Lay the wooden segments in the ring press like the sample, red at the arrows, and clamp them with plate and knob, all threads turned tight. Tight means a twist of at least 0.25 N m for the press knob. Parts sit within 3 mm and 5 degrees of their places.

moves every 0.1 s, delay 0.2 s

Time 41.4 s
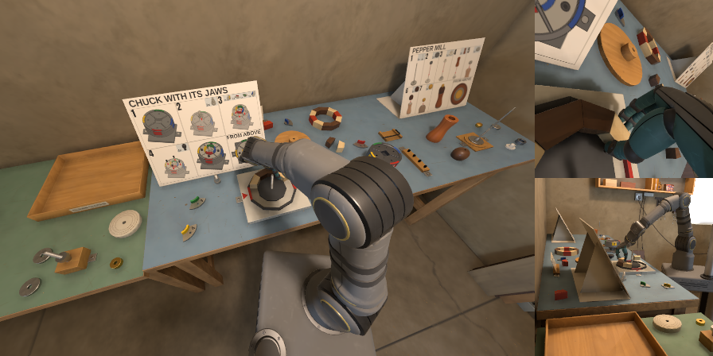C554 R514636354517598487559500581023t512519605i518554606m503554606e527550278

Rt501493500i500509500m500509500
Rt501490500i500513500m500513500
Rt501493500
Rt500497500
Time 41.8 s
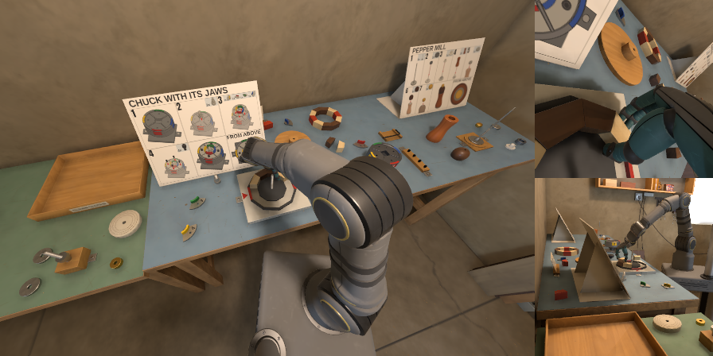C554 R514636354517598487559500581037t512513605i518563606m503563606e527550278

Ri500501499
hold
R502494500
R504484499500501500500
R513477493501506501500
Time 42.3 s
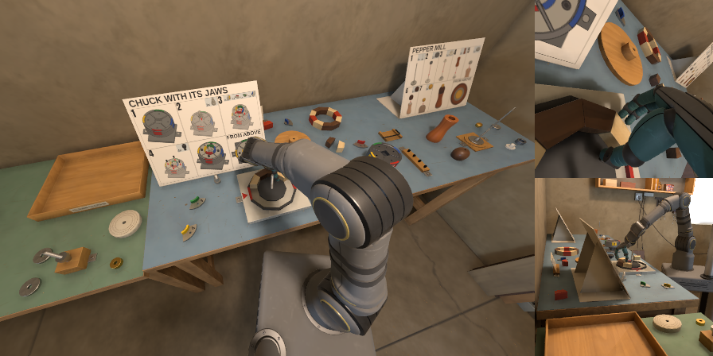C554 R514636354517598487559500581046t512510605i518568605m503569606e527550278

R526475485502514503500
R540479476504523504500
R548486471505529505500
R552493469506533505500
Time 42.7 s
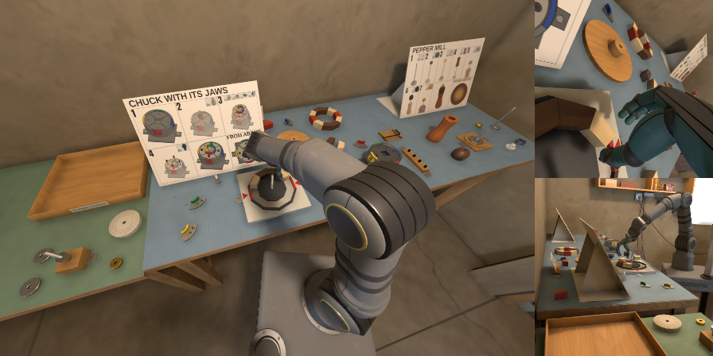C554 R520629350514598488568500574046t512510605i518568605m503569606e532548273

R553497468507535505500
R552500469507535504500
R549503469507534503500
R546507472506531502500
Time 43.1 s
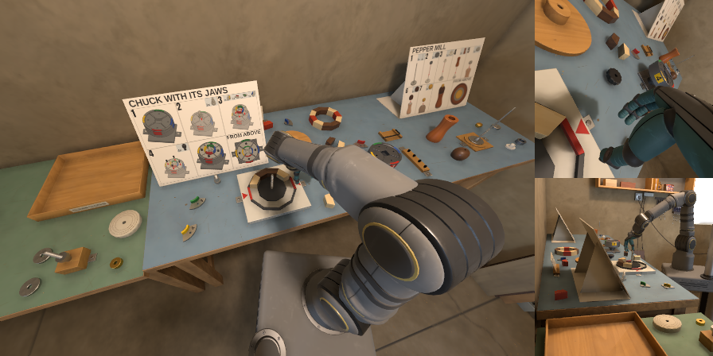C554 R535627340504600492589500546046t512510605i518568605m503569606e539546265

R541510474506526501500
R535512478505521501500
R528513483504516501500
R520511488502510500500
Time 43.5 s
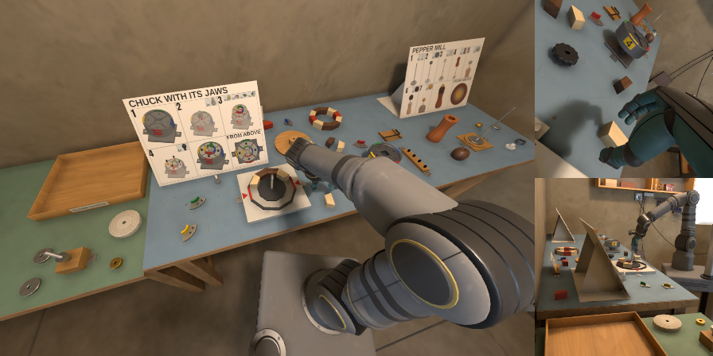C554 R548630332500600498599500517046t512510605i518568605m503569606e544546260

R512507494501506500500
hold
hold
hold
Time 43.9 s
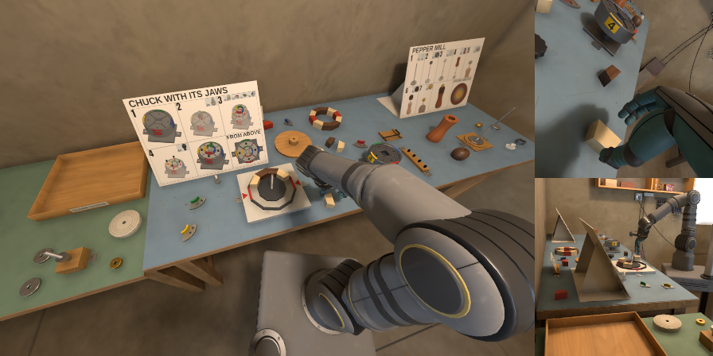C554 R553632329500600500600500508046t512510605i518568605m503569606e544546259

hold
hold
hold
R500499501
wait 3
R500506500500499500500t500503500i500497500m500496499
R500512500500498500500t500505500i500495500m500494499
R500518500t500505500
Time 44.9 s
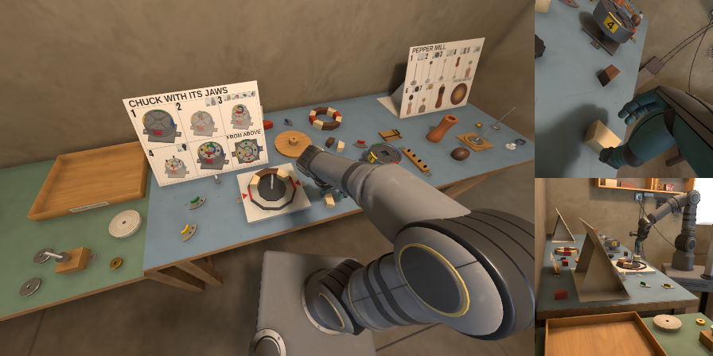C554 R553632329500600500600500507046t512510605i518568605m503568606e544546259

R500519500t500505500i500495500m500495500
R500517500t500505500i500496500m500496500
R500514500t500504500i500496500m500496500
Rt500505500i500496500m500495500
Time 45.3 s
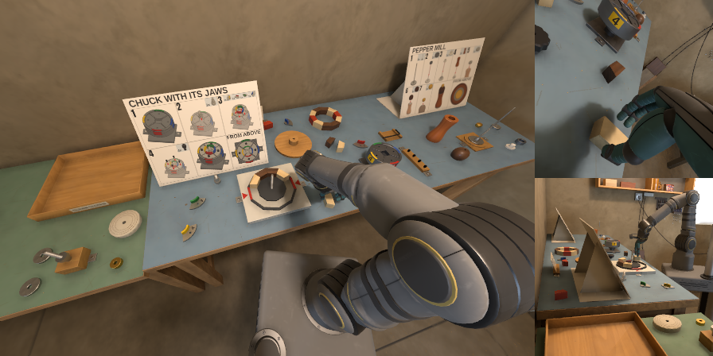C554 R553637329500600500600500509034t513515605i518562605m503562605e543546262

R501505501t500505500i500496500
Rt500505500i500496500m500496500
R501499501t500505500i500496500m500495500
R498489501t500501499i500501500m501500500
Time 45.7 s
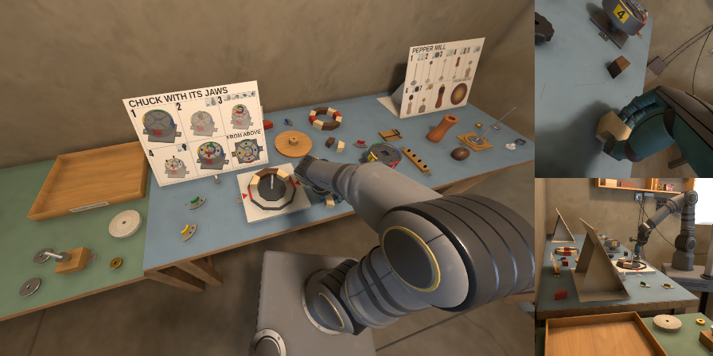C554 R553640329500600500600500509024t513521605i518557605m503557605e542546263

R494478501500502501500t501511497i500495499m500498499
R481466503500508502500t502521493i499488496m500495497
R467461506499516504500t503527490i499483494m500491496
R452465508500523506500t502525491
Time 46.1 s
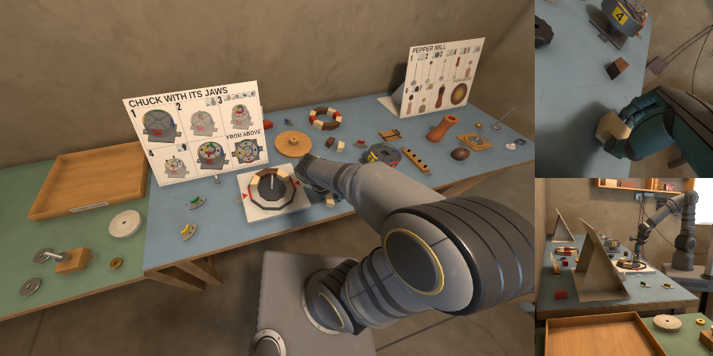C554 R552636329500600501600500508021t513523604i518556605m503556605e543546261

R443474510500526508500i500483494m501491497
R443486509500525508500
R447494509500522507500
R458501507500517505500
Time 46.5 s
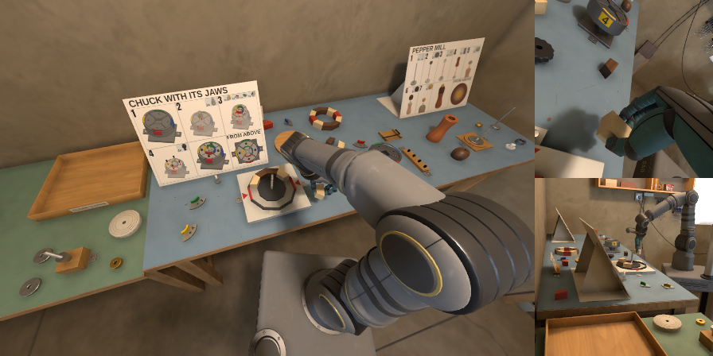C554 R538626332494600502599506485019t513524604i518555605m503556605e539546266

R468504505500512503500
R481504503501507502500
R490503502
Rt503525490
